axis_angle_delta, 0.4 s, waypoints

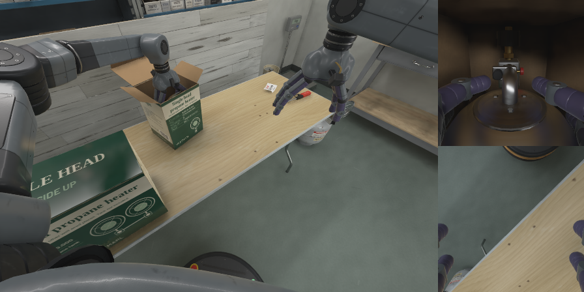R 590 -181 352, 0 0 -100, 0 100 0, 151, tips 22 -87 176, 22 87 176, -22 87 176, -22 -87 176. L 759 347 178, 2 -3 -100, 85 -52 3, 50, tips 22 34 175, 22 -34 176, -22 -86 176, -22 84 176. Camera 127 13 676, 64 11 -76, 17 -99 0

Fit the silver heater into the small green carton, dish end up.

right position: 0.0 0.0 0.0; rotation: 0.32 -0.78 -0.53 0.1
left position: -0.4 0.2 15.9; gripper: 4.9; thumb: 0.0 0.0 0.0; index: 0.0 0.0 0.0; middle: 0.0 0.0 0.0; ring: 0.0 -0.1 0.0
